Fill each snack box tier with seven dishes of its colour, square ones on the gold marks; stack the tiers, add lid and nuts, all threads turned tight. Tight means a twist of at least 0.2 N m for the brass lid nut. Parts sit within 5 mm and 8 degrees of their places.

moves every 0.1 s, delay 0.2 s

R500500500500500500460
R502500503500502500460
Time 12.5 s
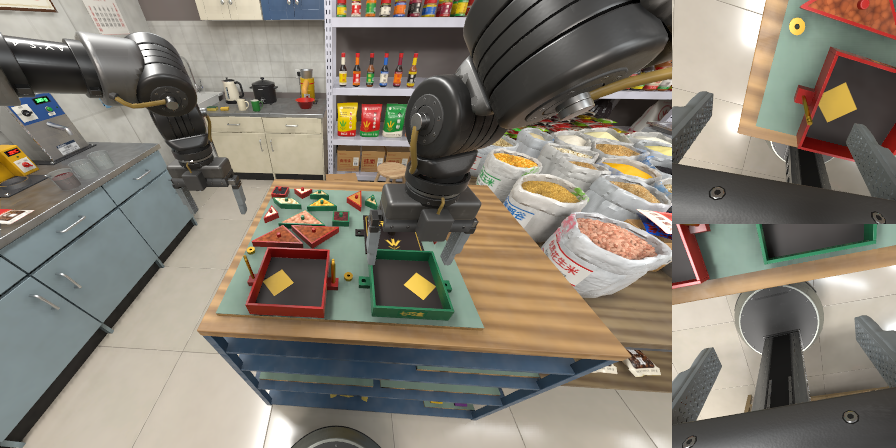C541 R527572311500600500600500499110e581475283 L427586361500600500600500499110e395504309

R506500508500505500460e506505506
R512500517499511500460e513511513
R520500527498518500460e515513514
R526500536497524501460
R529500541497527501471
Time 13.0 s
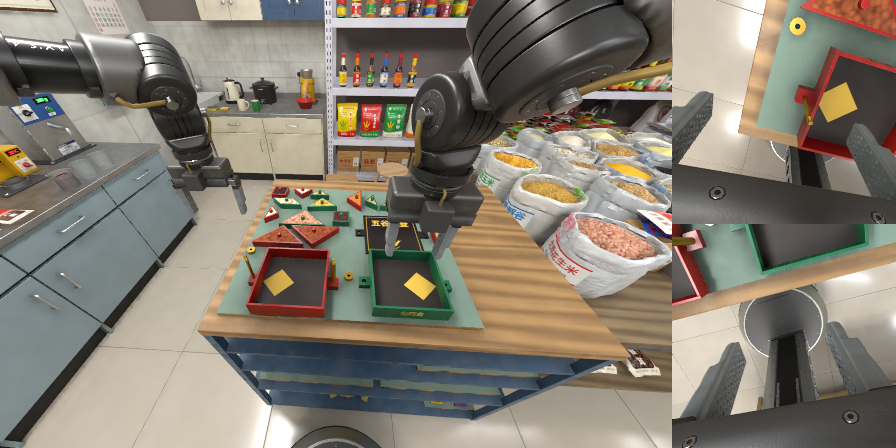C541 R531572316500600499599500487060e584477286 L427586362500600500600500499110e396504309

R531503543497529501500
R531507543497529501500
R531514545497529502500e514525523
R531522545497529503500e516532527
R531531545497530503500e518541529
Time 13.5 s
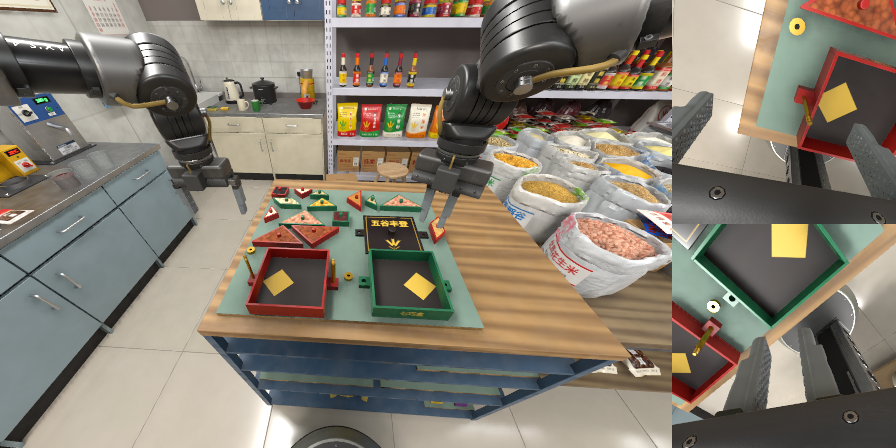C541 R547574338495600493580500440024e591485294 L427586362500600500600500499110e395504309

R531539546497530504500e517545529
R530542546498529504500e514544526
R530542546499529504500e513547525
R530542546499530504500e511549522
R530542546500530505500e505546520
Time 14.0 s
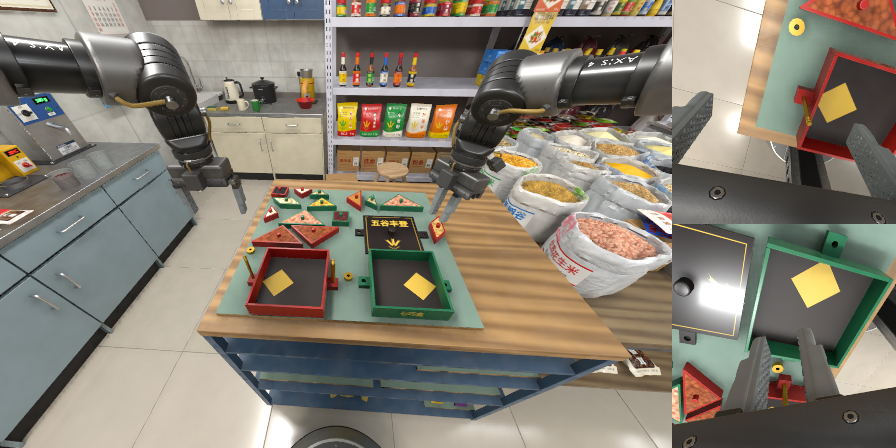C541 R563592362484598493537499407024e599506308 L427586361500600500600500499110e395504308

R531543547501530504500
R531542548501530503500
R529539545501528503500
R526534541502525502500
R519524532502519501500
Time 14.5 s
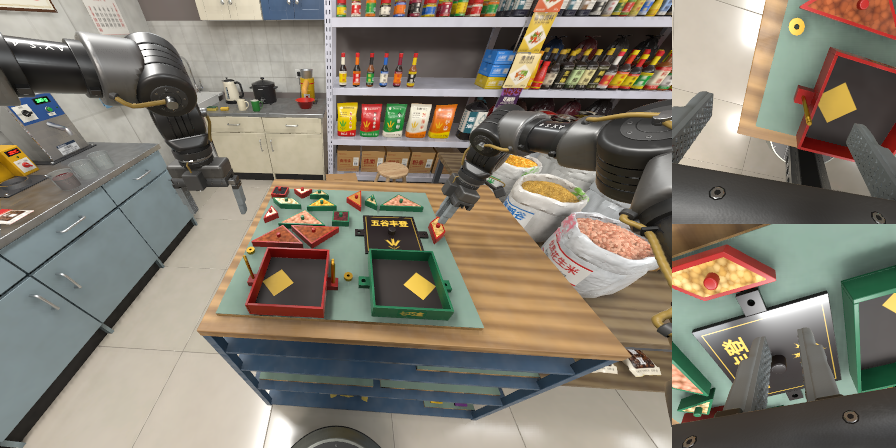C541 R578612384475597502488499401024e599531320 L427586361500600500600500499110e395504309

R513516522502513500500
R506508513502507500500
hold
hold
hold
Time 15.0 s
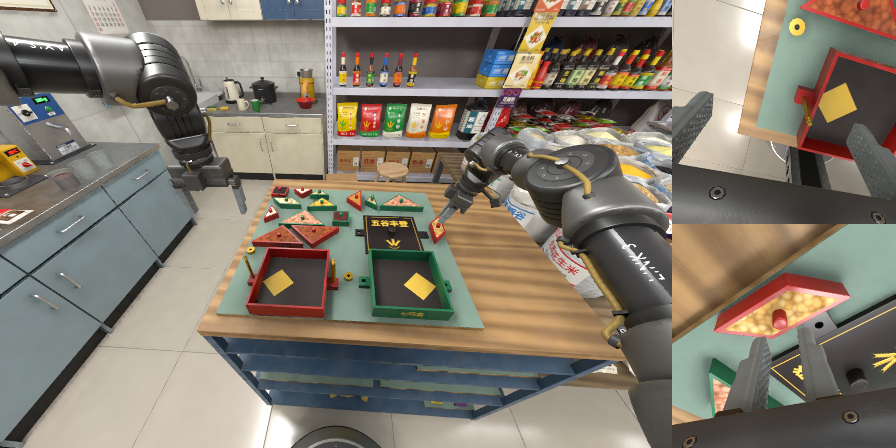C541 R588624399475596511458500409024e590547326 L427586361500600500600500499110e395504308

hold
R500502500
R500504500
R500509500
R500512500
R500514500
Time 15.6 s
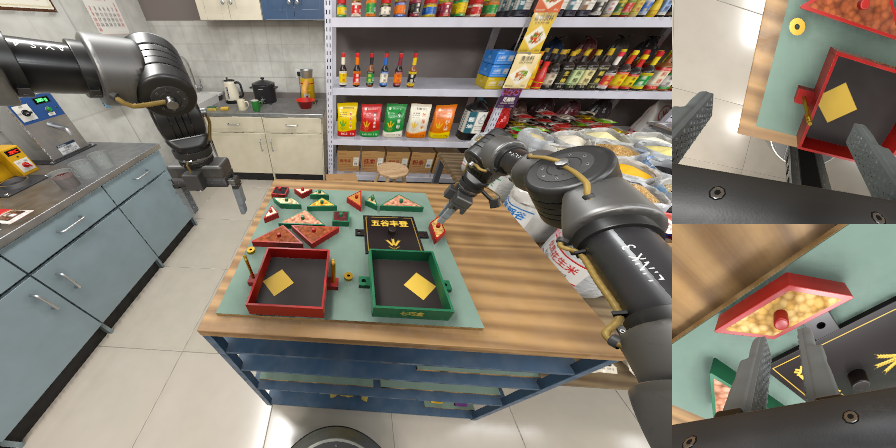C541 R588625399475596512458500409024e590548326 L427586361500600500600500499110e395504309

R500513500
R500510500
R500506500
hold
hold
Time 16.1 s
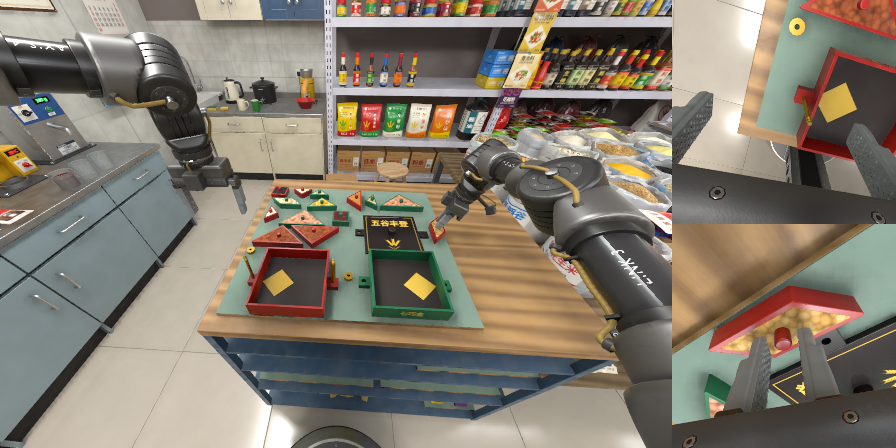C541 R588632399475596512458500409024e589552327 L427586361500600500600500499110e395504309

R500500500500500500476
hold
hold
hold
hold
hold
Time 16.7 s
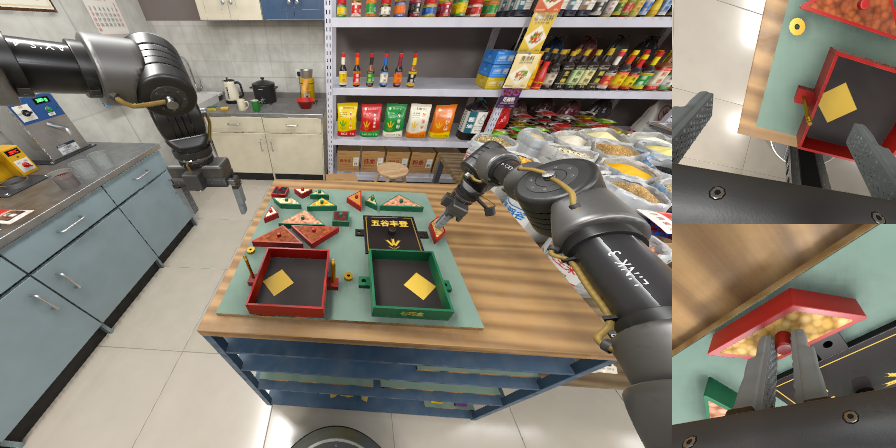C541 R588632399475596512458500409013e589553327 L427586361500600500600500499110e395504309

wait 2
R500494500 L498500494
R499487499 L494500487
R495474496500498500500 L488499476
R488464492500496500500 L483499465
R477458485500492500500 L480499457
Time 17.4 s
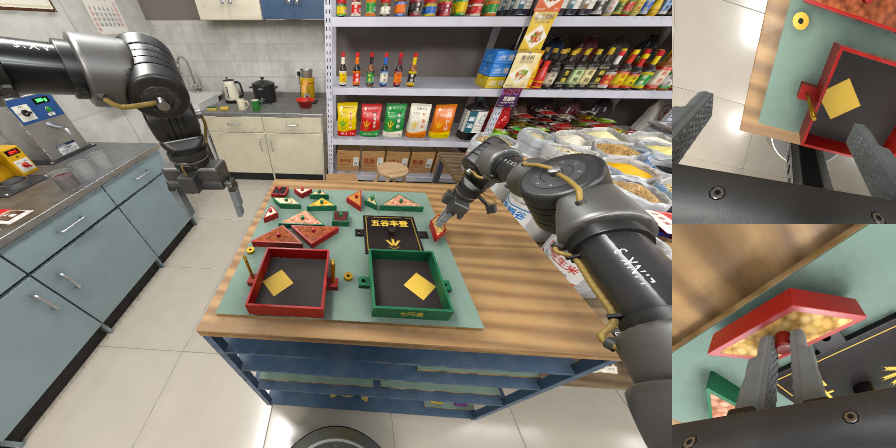C541 R588629399475596511458500409012e589551326 L425586358500600500600500499110e393504307

R466456478500487500500 L478500452e463499468
R457456473499483500500 L477500451e464500465
R452459470499481500500 L477500451e465503465
R449468469499480500500 L479500455e468506467
R450479469499481500500 L482500461e474507471
